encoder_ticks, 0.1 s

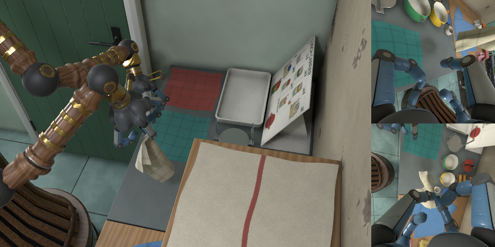R joints 16 35 -47 102 28 -105 83, 715 -3 1172, 25 19 -95, 74 -67 6, 0, tips 0 -3 174, 34 0 132, 1 15 178, -34 0 132. L joints -37 53 114 91 -16 -103 58, 653 225 966, 33 -64 -69, 48 -51 71, 62, tips 0 39 177, 34 0 132, 0 -42 179, -34 0 132. Torso joints 621. Base. Camera 999 -806 2155, -13 65 -75, 99 13 -6
2230,2442,1517,3205,2363,855,2997,0,0,-3,174,34,0,132,1,15,178,-34,0,132,1628,2655,3342,3080,1863,871,2710,62,0,39,177,34,0,132,0,-42,179,-34,0,132,621,0,0,2048

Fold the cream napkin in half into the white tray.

2216,2443,1525,3210,2342,856,3042,0,0,3,170,34,0,132,0,4,172,-34,0,132,1615,2644,3355,3097,1912,865,2648,62,0,39,178,34,0,132,0,-42,179,-35,0,132,621,0,0,2048
